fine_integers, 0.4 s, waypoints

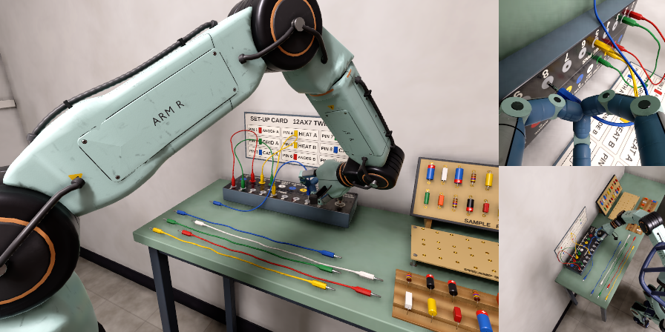R 595 3 105, 35 80 -49, 29 41 87, 0, tips 0 -7 130, 10 2 133, -6 3 133. Base. Camera -66 -344 428, 71 61 -34, 64 -76 -3
59481,332,10514,6600,25031,14941,0,0,-747,13019,962,188,13345,-573,323,13311,0,0,0

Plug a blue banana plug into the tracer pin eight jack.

60279,783,9829,6596,25025,14935,0,0,-87,12589,-483,-297,12158,896,-489,12137,7,0,0
